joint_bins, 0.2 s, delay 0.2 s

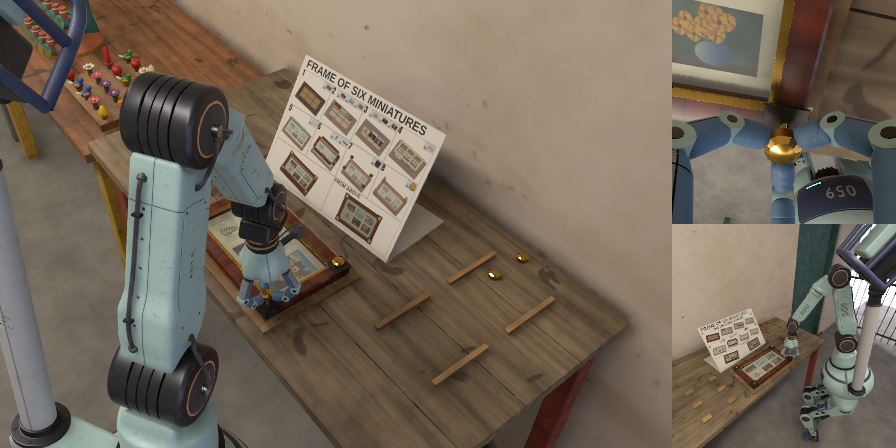R joints -4 4 138 -1 27 142, 286 20 58, 0 0 -100, -74 -67 -1, 20, tips 0 -19 132, 15 8 132, -16 8 132. Torso joints 220. Base. Camera -453 -441 1075, 67 29 -69, 41 -91 1

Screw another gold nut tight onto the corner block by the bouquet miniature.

128 128 128 128 129 55 10 128 128 128 128 128 128 128 128 128 128 128 128 128
